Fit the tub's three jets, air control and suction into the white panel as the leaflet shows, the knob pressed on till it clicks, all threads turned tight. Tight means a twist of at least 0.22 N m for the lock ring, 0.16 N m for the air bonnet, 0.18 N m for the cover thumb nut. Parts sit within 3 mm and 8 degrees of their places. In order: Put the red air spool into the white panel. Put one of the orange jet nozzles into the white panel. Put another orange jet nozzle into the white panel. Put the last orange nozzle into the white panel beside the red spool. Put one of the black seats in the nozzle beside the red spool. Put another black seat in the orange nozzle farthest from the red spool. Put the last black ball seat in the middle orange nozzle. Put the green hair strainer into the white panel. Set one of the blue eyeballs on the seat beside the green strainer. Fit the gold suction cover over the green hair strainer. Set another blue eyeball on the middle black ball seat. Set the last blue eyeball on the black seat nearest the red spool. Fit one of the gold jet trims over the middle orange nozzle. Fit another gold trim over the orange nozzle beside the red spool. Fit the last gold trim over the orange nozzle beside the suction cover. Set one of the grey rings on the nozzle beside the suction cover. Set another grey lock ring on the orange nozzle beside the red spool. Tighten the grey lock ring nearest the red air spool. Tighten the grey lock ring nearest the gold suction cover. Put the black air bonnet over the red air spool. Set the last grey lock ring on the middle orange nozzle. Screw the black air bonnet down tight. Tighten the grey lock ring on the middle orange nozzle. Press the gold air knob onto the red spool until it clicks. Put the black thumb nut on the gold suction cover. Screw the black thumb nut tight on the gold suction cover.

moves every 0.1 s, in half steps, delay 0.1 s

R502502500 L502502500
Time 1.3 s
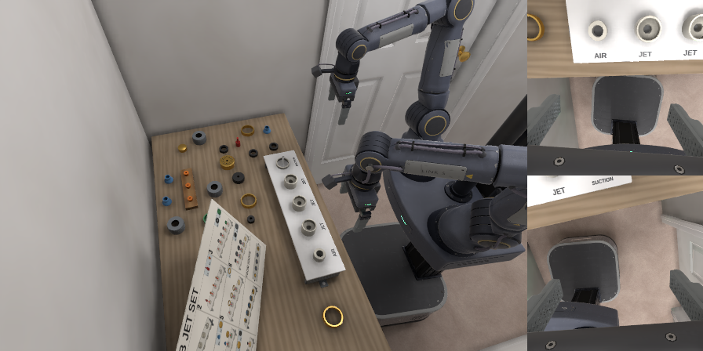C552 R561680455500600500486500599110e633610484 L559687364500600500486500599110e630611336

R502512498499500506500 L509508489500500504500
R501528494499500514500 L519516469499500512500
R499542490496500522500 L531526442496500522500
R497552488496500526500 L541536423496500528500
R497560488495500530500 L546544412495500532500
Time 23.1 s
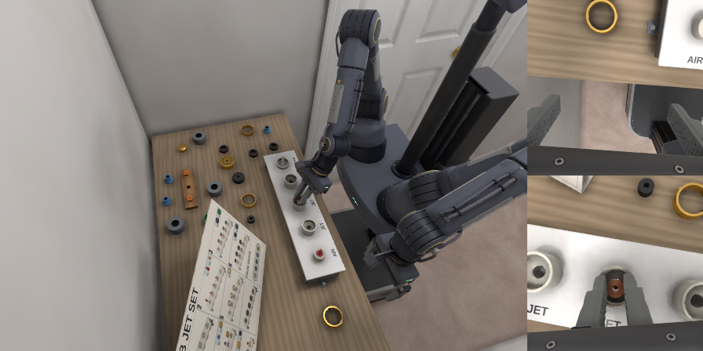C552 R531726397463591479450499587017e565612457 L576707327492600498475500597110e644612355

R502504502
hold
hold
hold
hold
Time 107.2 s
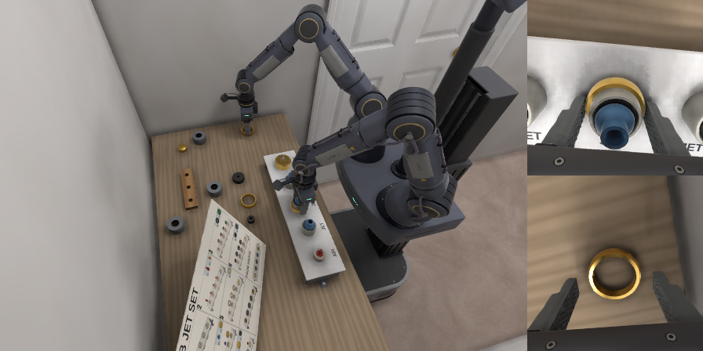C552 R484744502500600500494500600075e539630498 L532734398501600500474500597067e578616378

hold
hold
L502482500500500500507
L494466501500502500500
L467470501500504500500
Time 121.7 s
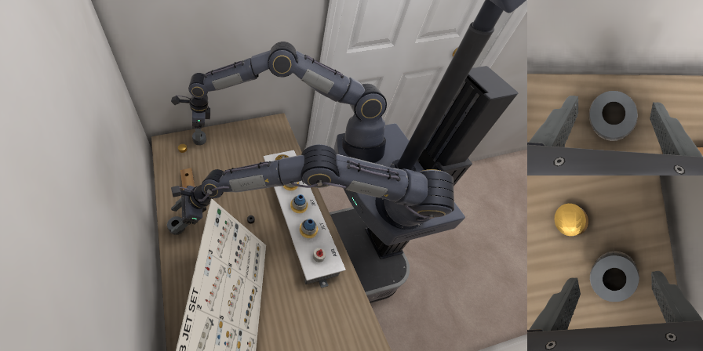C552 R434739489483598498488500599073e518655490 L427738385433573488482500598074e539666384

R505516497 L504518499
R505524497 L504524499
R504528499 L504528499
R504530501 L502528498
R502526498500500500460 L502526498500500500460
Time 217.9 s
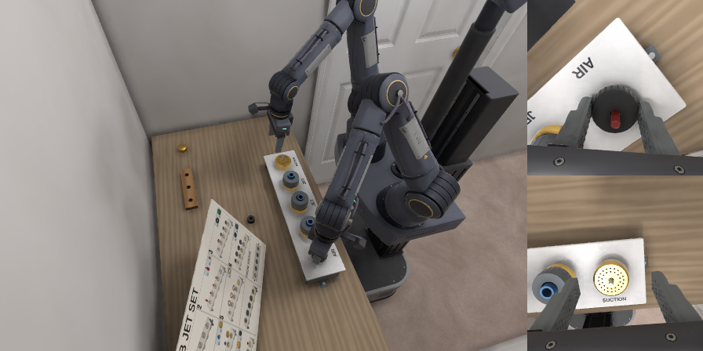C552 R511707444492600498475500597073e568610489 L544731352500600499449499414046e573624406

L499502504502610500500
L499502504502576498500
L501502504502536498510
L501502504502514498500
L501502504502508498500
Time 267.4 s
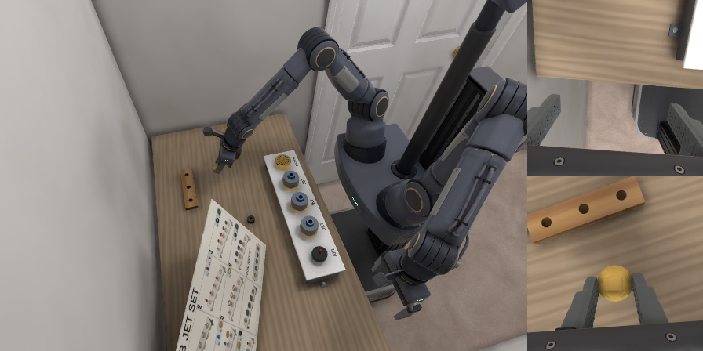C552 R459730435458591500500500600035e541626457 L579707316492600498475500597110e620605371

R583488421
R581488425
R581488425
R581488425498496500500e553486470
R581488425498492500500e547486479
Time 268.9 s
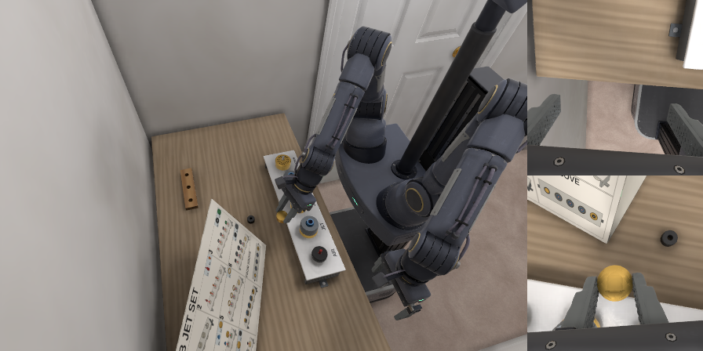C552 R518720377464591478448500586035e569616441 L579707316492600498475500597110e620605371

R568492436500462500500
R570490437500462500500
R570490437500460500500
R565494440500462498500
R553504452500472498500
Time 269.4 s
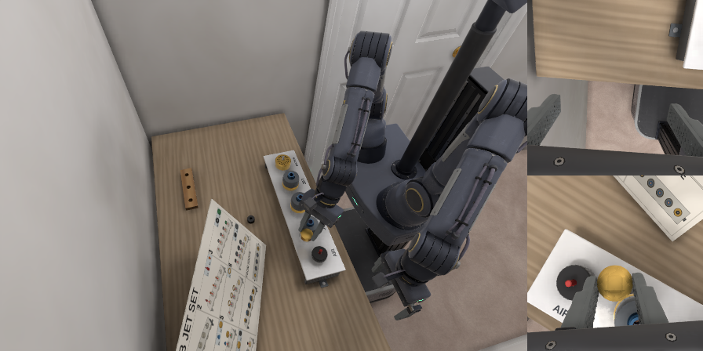C552 R536718360473591468422499563035e569618439 L579707316491600498475500597110e620605371

R542510464498482500500
R524510482
hold
R502500502500498500500
hold
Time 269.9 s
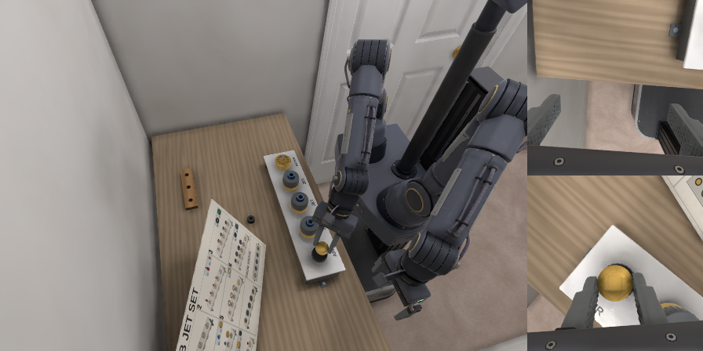C552 R544719352478591464414500551035e569620435 L579707316491600498475500597110e620605371

R500500502500500500500
R502502502
R502506502
R499512504498500500500
R499512504
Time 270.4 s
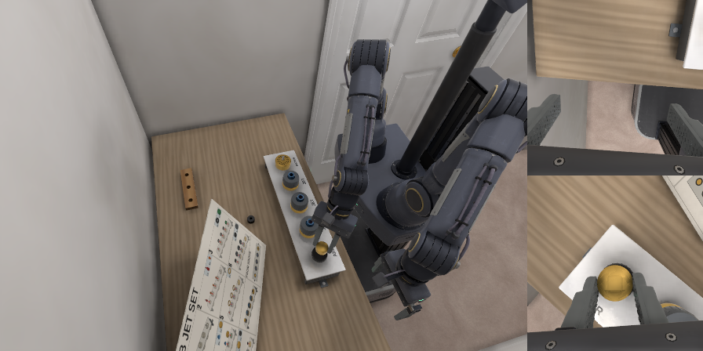C552 R544719352479591464414500550035e569620435 L579707316491600498475500597110e620605371

R499512504
R502510502
R502512502
R502510502
R502510502
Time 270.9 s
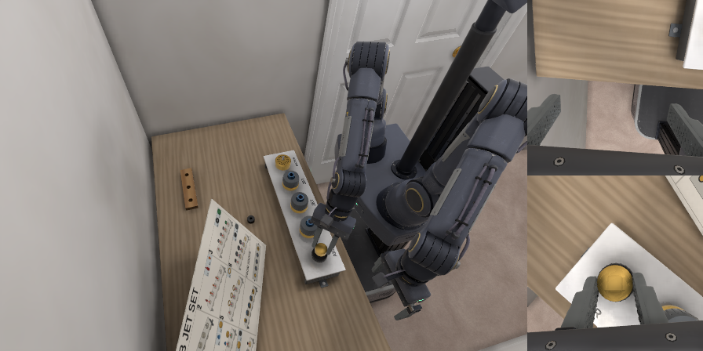C552 R544722352479591464414500550035e568621434 L579707316491600498475500597110e620605371

R502510502
R502510502
R502510502
R502514502
R502516502
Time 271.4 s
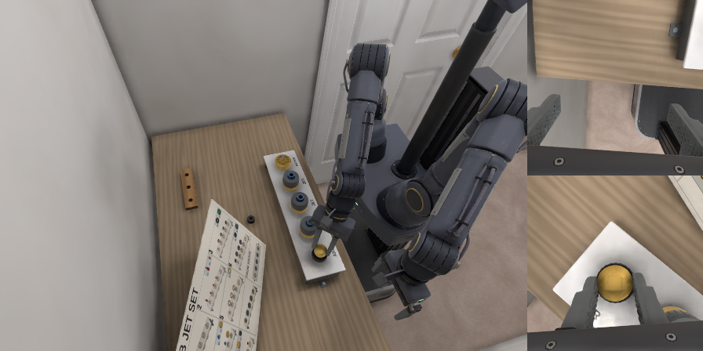C552 R544724352479591463414500550035e568621433 L579707316491600498475500597110e620605371

R502518502
R502518502
R502516502
R502510502
R502502502
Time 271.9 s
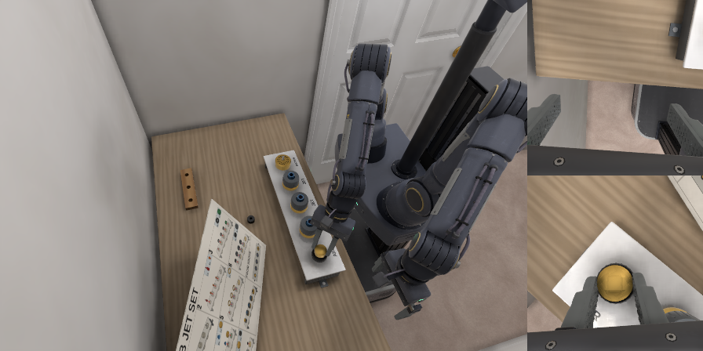C552 R544724352478590463414500550035e569621432 L579707316491600498475500597110e620605371

R501498504
R502494502
R502494502
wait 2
R502500502
R502502502500500500511
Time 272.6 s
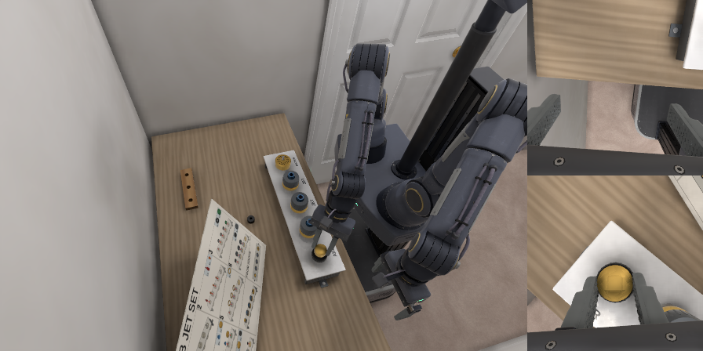C552 R544724352479591464414500550035e568621433 L579707316491600498475500597110e620605371

hold
hold
R502502502
hold
hold
hold
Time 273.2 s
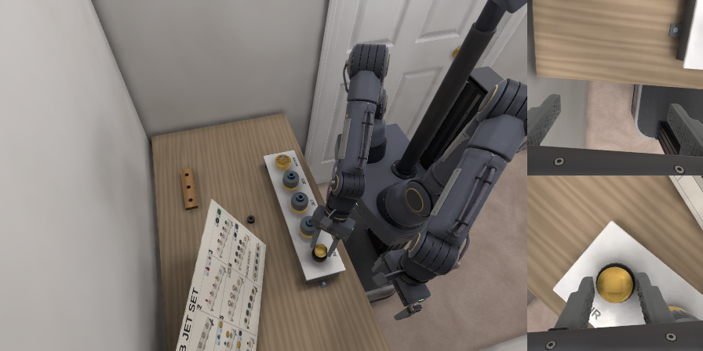C552 R544724352479591464414500550046e568621433 L579707316491600498475500597110e620605371

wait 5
R501502504
hold
R501502504
hold
hold
R502478502500500500496
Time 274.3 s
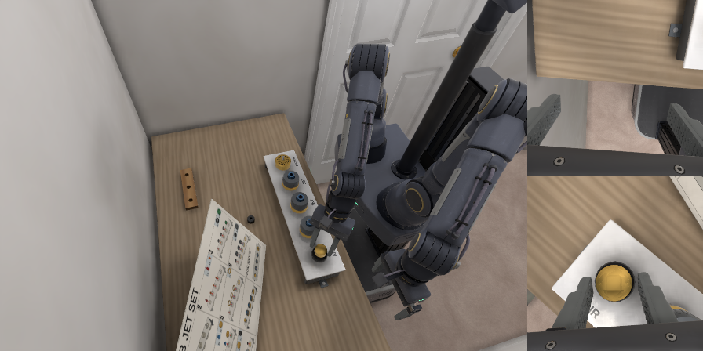C552 R544724352479591464414500550046e568621433 L579707316491600498475500597110e620605371

R496456507502502498500
R475454521505504497500
R451474541509506494500
R430504555514506491500
R418528563517508489500
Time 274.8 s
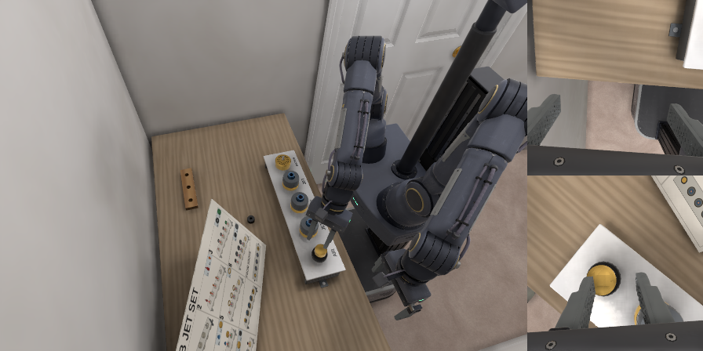C552 R539716356480593468415500552042e565619439 L579707316491600498475500597110e620605371

R413544566517508489500
R415548566517508489500
R417550567517508489500
R417550565517508489500
R415550566517508489500
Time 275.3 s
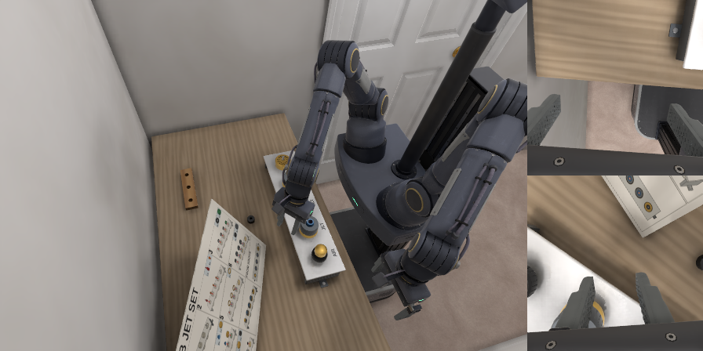C552 R518726372488598483418500558042e550626442 L579707316491600498475500597110e620605371

R415550564515508489500
R420548563515508489500
R424548560514508491500
R441546547510506492500
R463538531505504495500
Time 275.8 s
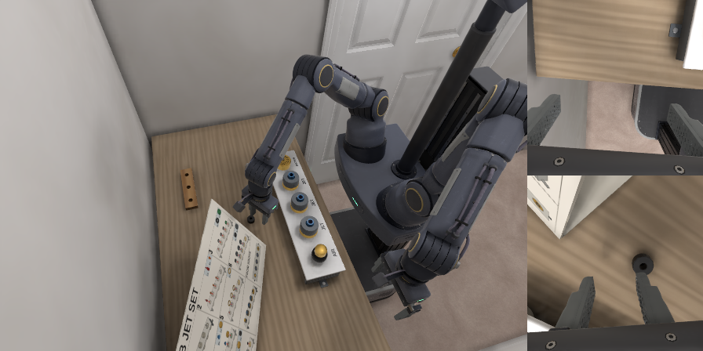C552 R496739388498600497423500564042e535638444 L579707316491600498475500597110e620605371

R482524517
hold
hold
hold
hold
hold
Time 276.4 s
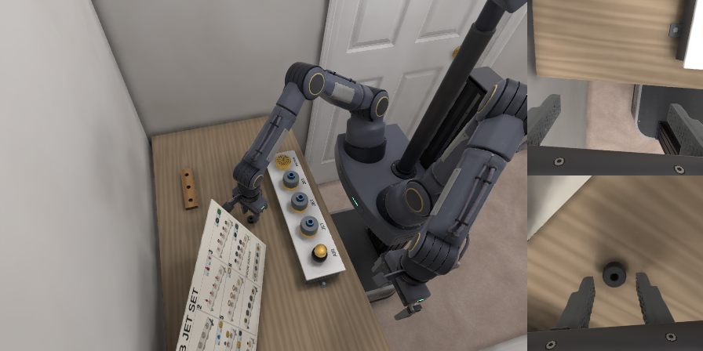C552 R491744392500600500424500565042e531643444 L579707316492600498475500597110e620605371

R502500500
hold
R500500500
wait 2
R504508503
R504516503
R502528502502500500500
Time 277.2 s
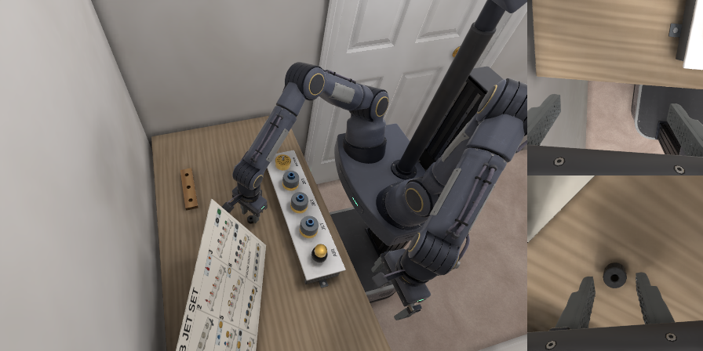C552 R491744392500600499424501565042e531643444 L579707316491600498475500597110e620605371

R502532502502500500460
R502524502500500500460
R502510502500500500460
hold
R502502500500500502464
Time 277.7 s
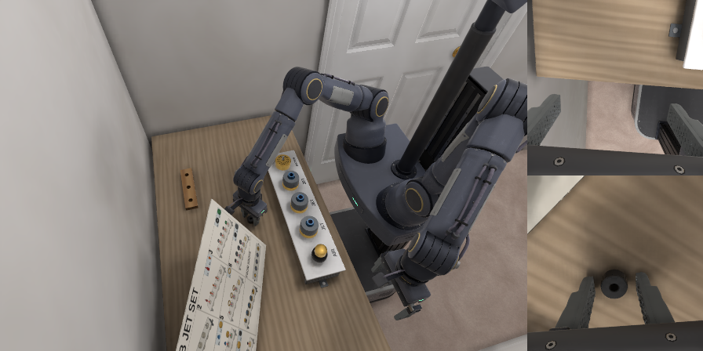C552 R491749392500600500424500565036e530646442 L579707316491600498475500597110e620605371

hold
hold
hold
hold
R502484502500480500500
R503468505500458500500
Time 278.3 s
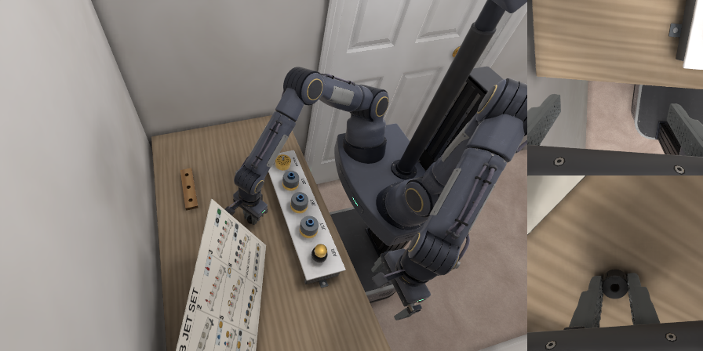C552 R491749392500600500424499565025e530646442 L579707316492600498475500597110e620605371

R506460511500428500500
R511462518500404498500
R513466527500394498500
R518470530500392500500
R520474533498390500500
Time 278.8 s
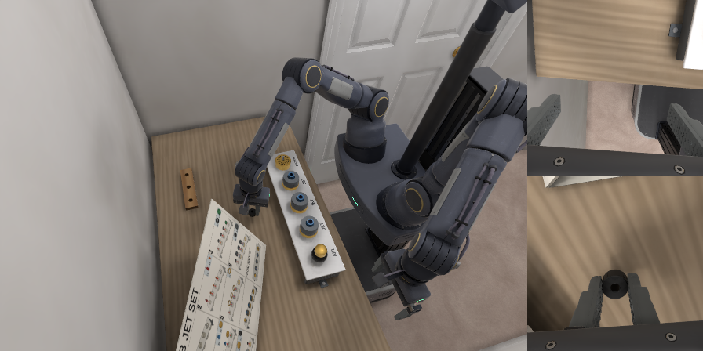C552 R493741395500600500400500505025e529641450 L579707316492600498475500597110e620605371

R519478535500390500500
R519480537500390500500
R521482537500390500500
R521484539500390500500e494496558
R521486539500392500500e494498558
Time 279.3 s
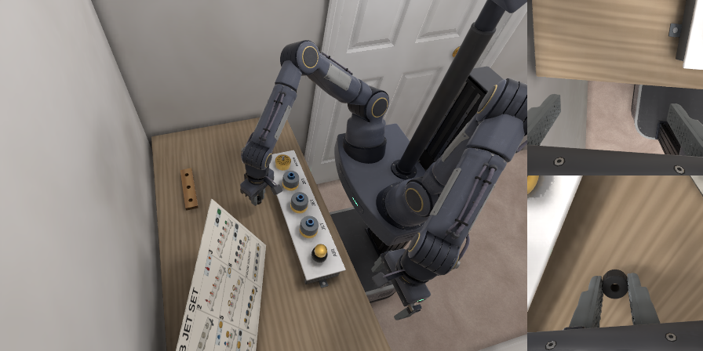C552 R497735403500600500433500426025e528638464 L579707316492600498475500597110e620605371

R523486539500392500500
R523486537500390500500
R523488537500388500500
R523488539500392498500
R522486541500404498500
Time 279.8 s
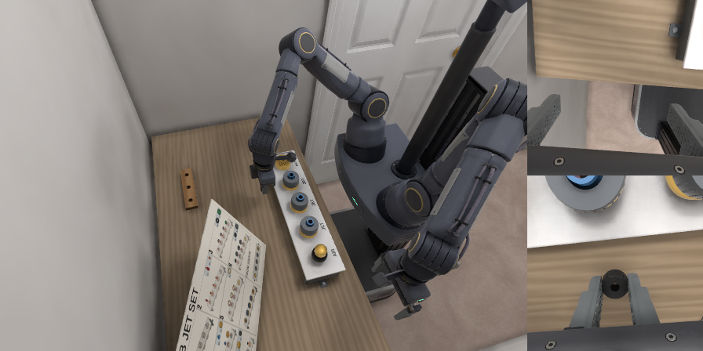C552 R503730413500600500534500406025e528637478 L579707316492600498475500597110e620605371

R526484544500420500500
R537480561500450500500
R547472581
R552468594
R552470594
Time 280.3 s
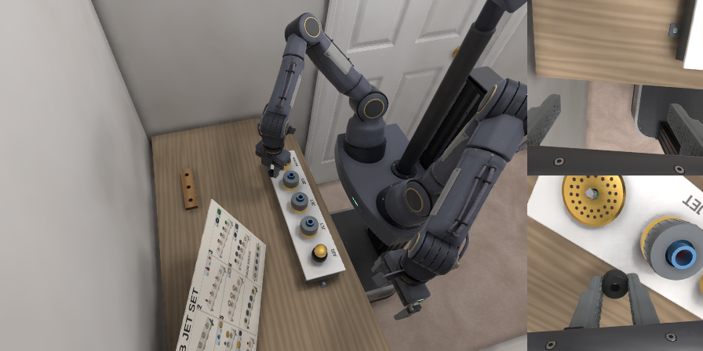C552 R510725427500600500580500440025e534632493 L579707316492600498475500597110e620605371

R544484576
R532496553
R517504528
hold
hold
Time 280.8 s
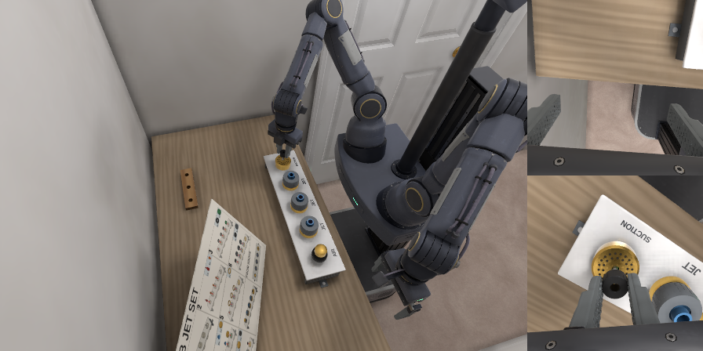C552 R520721444500600500579500439025e549624505 L579707316492600498475500597110e620605371

hold
R502506498
R502510498
R502512498
R502512500
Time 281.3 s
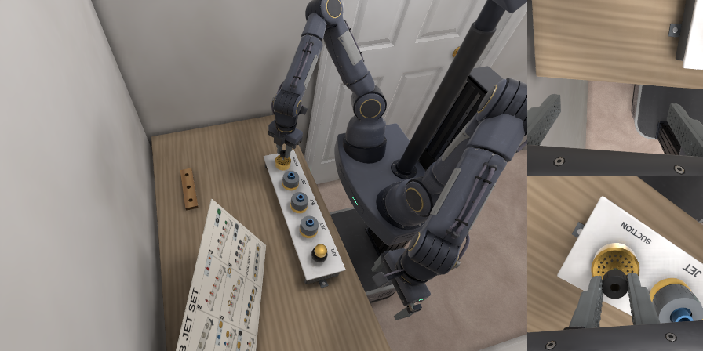C552 R520722444501600500579500439025e548624505 L579707316491600498475500597110e620605371

R502512502
R502510502
R504518503
R504522501500500500500
R504520503
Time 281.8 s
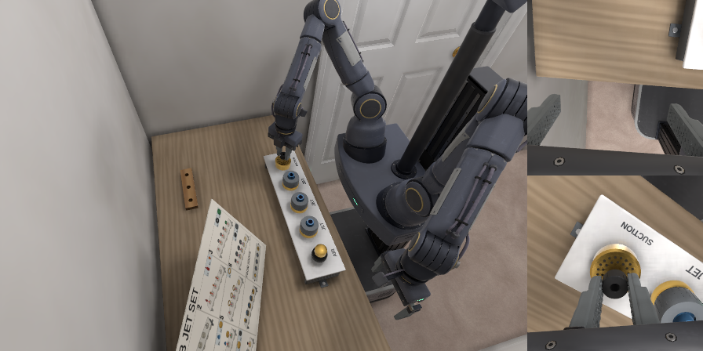C552 R520725444500600500579500439025e547625504 L579707316492600498475500597110e620605371

R504514503
R504508503
R504508503
hold
hold
R504508503500546498500
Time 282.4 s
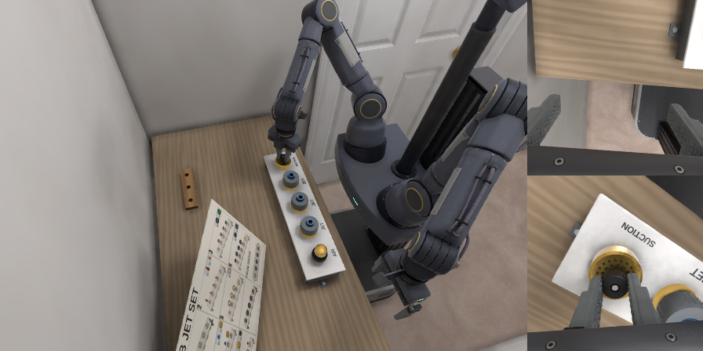C552 R520727444500600500579500439025e546626504 L579707316491600498475500597110e620605371

R504508503500590498500
R504508503500614500500
R504508503500618500500
R504506503500620498500
R504506503500616498500
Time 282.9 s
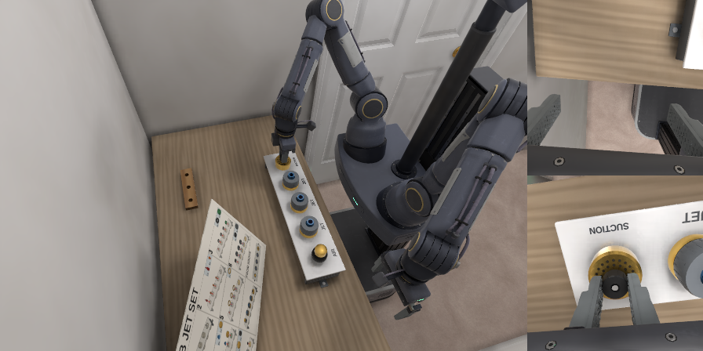C552 R520727444499600500510500401025e548622500 L579707316492600498475500597110e620605371

R504506501500616500500
R504506501500618500500
R504506501500618500500
R504506501500618500500
R504506501498618500500
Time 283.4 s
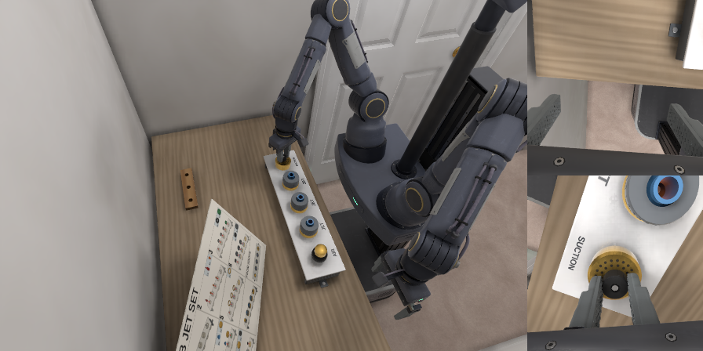C552 R520727444500600500421500439025e551619495 L579707316492600498475500597110e620605371

R504506501498620500500
R504506501500616500500e511494488
R504506501500616500500
R504506501500618500500
R504504501500618500500
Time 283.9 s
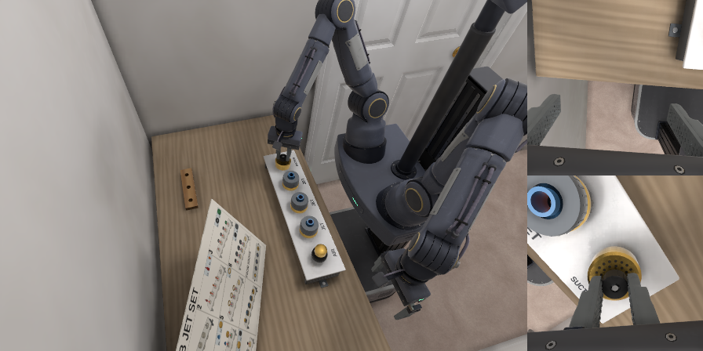C552 R520727444500600500407500537025e554617491 L579707316491600498475500597110e620605371

R504504501500616500500
R504504501500616500500
R502504500500616500500
R502504500500618500500
R502504500500618500500
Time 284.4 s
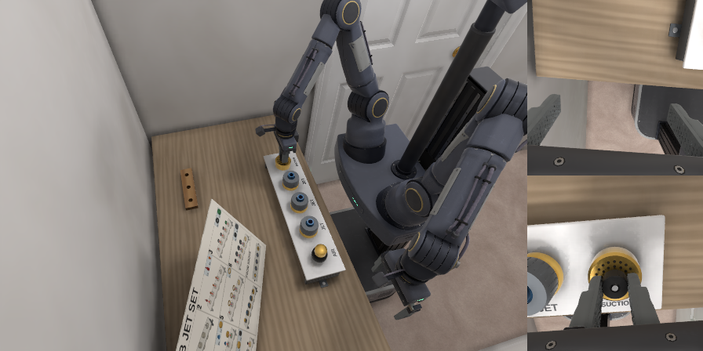C552 R520727444500600500484500599025e557614486 L579707316492600498475500597110e620605371

R502504502500616500500
R504504503500614500500
R504504503500614500500
R504504503500614500500
R504504503500618500500
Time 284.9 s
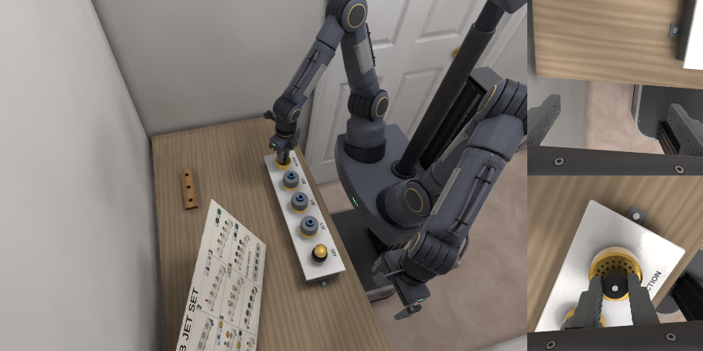C552 R520727444500600500576500565025e560612480 L579707316492600498475500597110e620605371

R504502503500616500500
R504502503500616500500
R504502503500616500500
R504502503500616500500
R504502503500614500500
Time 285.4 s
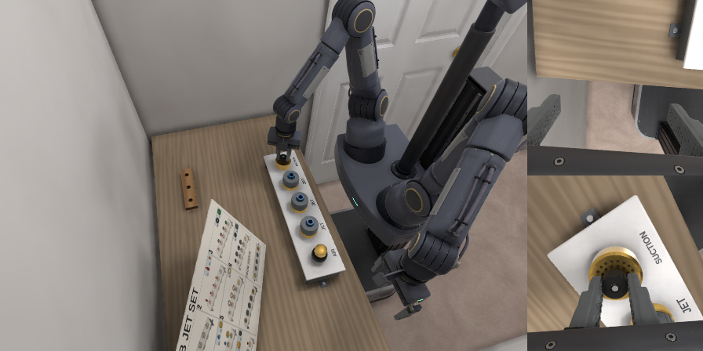C552 R520727444500600500595500469025e563611473 L579707316492600498475500597110e620605371

R504502503500610500500e528494442
R504502503500574500500
R504502503500534500510e517498465
R504502503500512500500
R504502503502506500500
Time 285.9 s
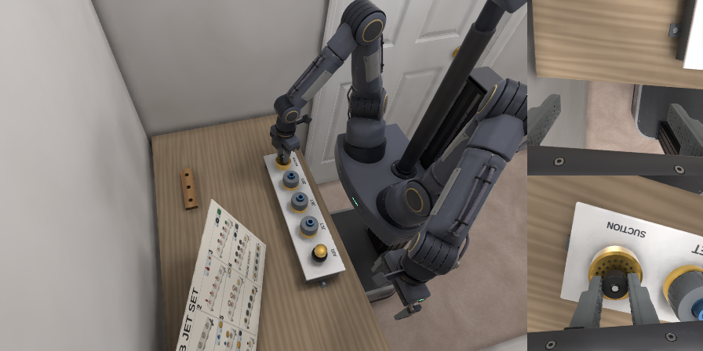C552 R520727444500600500557500418025e568610463 L579707316492600498475500597110e620605371

Re508500491
R504502503500502500500
hold
hold
hold
hold
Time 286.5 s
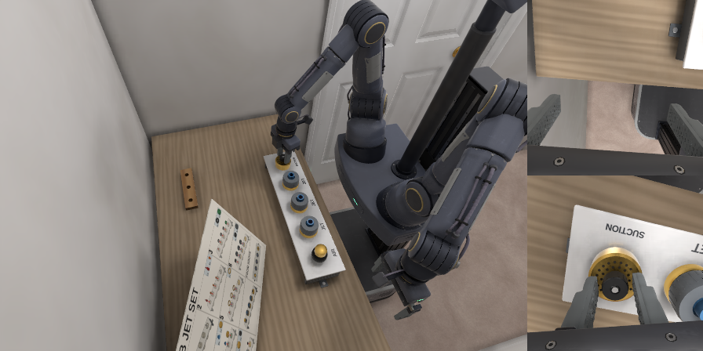C552 R520727444500600500555500416035e569610460 L579707316492600498475500597110e620605371

R502502500500454500500e502500502
R502502500500408500500
R502502500500386500500
R502502502500384500500
R502502502500386500500
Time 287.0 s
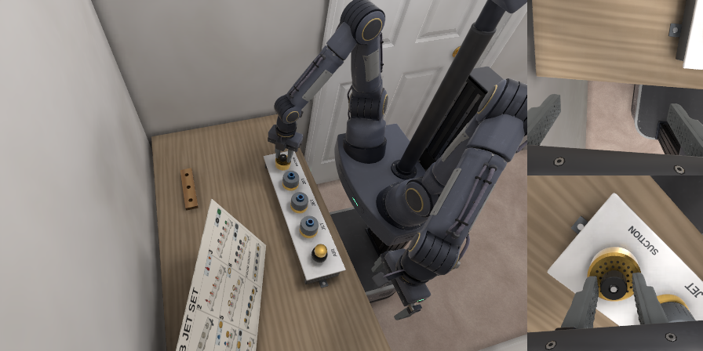C552 R520727444500600500593500464035e567610464 L579707316491600498475500597110e620605371

R502502502500386500500
R500502500500386500500
R502502500500384500500
R502502500500384500500
R502502502500384500500
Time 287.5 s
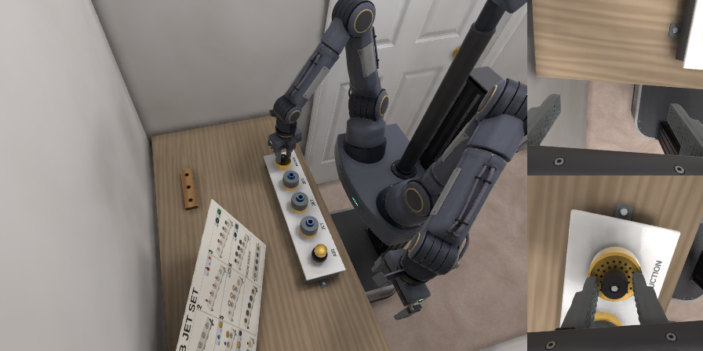C552 R520727444500600500580500560035e563611473 L579707316491600498475500597110e620605371

R502500502500382500500
R502502502500384500500
R502502500500386500500
R502502500500386500500
R502502500500386500500
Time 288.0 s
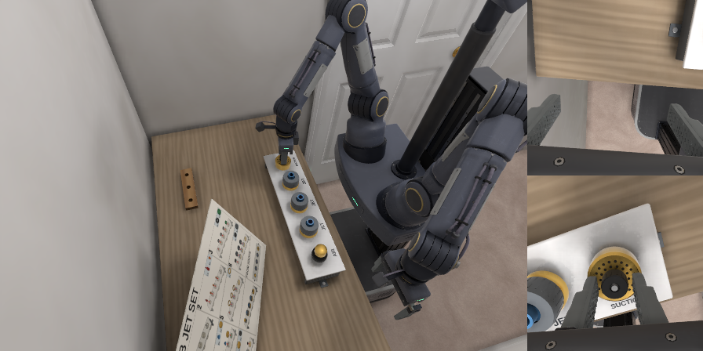C552 R520727444500600500488500599035e559612480 L579707316491600498475500597110e620605371

R502502502500386500500
R502502502500386500500
R502502500500386500500
R502502500500382500500
R502502500500384500500
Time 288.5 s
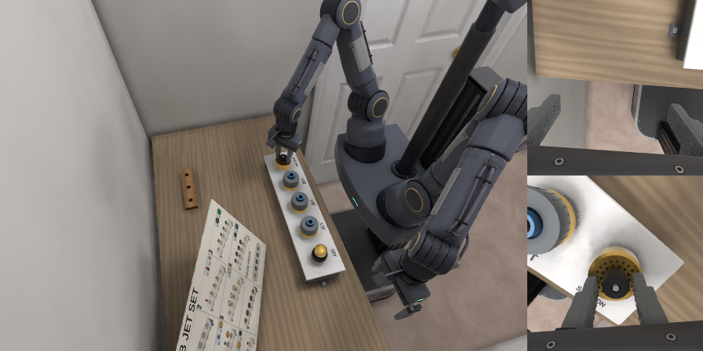C552 R520727444500600500409500541035e557614485 L579707316491600498475500597110e620605371

R502502500500386500500
R500502500500386500500
R500502502500384500500
R502502502500384500500
R502502500500384500500
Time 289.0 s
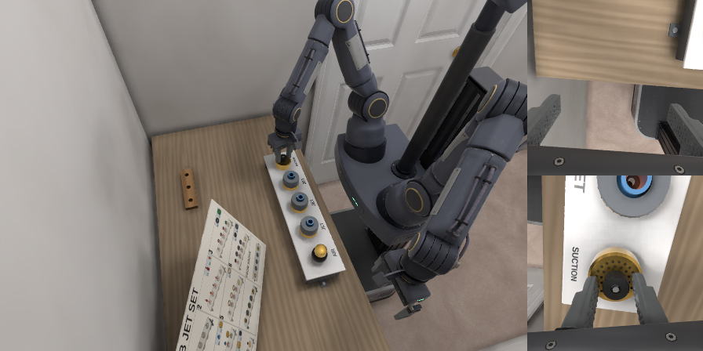C552 R520728444500600500417500444035e553617490 L579707316491600498475500597110e620605371

R502502500500384500500
R502502500500386500500
R502502500498384500500
R502502500498384500500
R502502502500384502500
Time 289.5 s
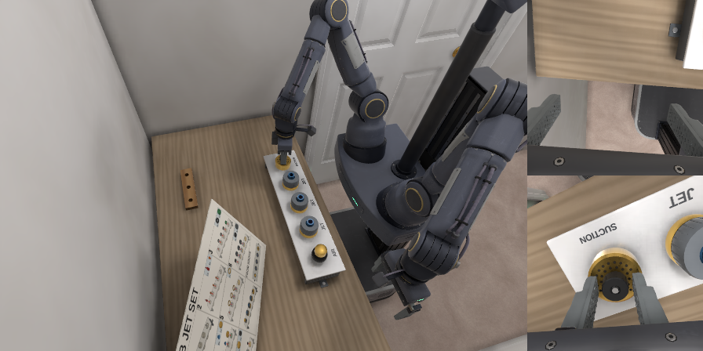C552 R520728444501600500506500400035e550619495 L579707316491600498475500597110e620605371

R502502502500384502500e489516526
R502502500500390500465
R502502500500426500500
R502502500500466500500
hold
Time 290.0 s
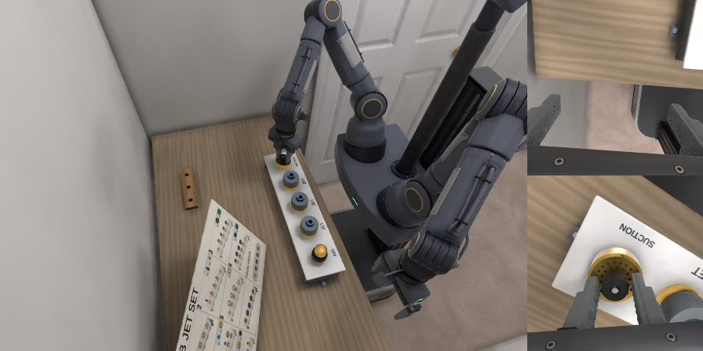C552 R520728444500600500578500438026e547623501 L579707316492600498475500597110e620605371

hold
hold
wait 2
R502502500500546500500
R502502500500592500500
R502502500500616500500
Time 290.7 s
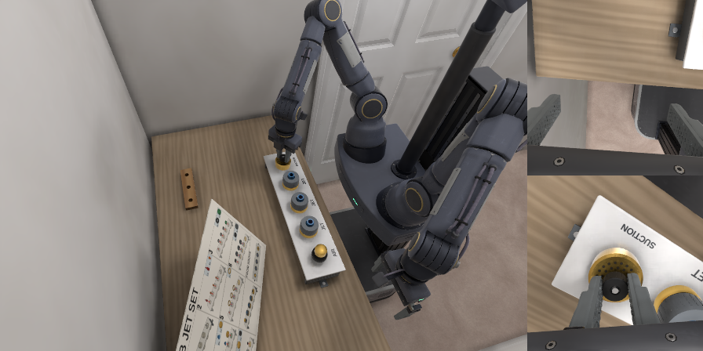C552 R520728444500600500573500432025e547623500 L579707316492600498475500597110e620605371

R502502500500614500500
R502502500500614500500
R502502502500616500500
R502502502500616500500
R502502502500614500500
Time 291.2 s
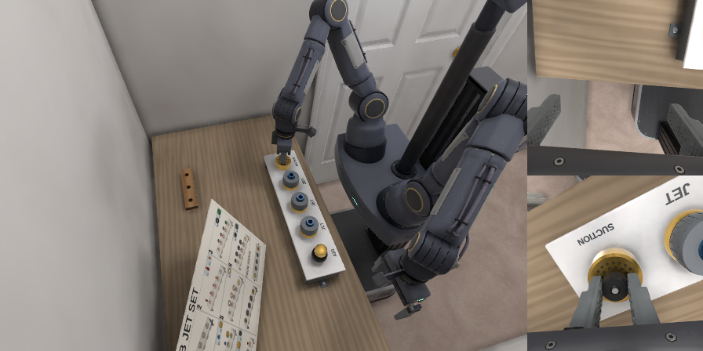C552 R520728444500600500479500402025e551619495 L579707316492600498475500597110e620605371

R502502502500616500500
R502502502500618500500
R502502502500618500500
R504502503500614500500
R503502505500614500500
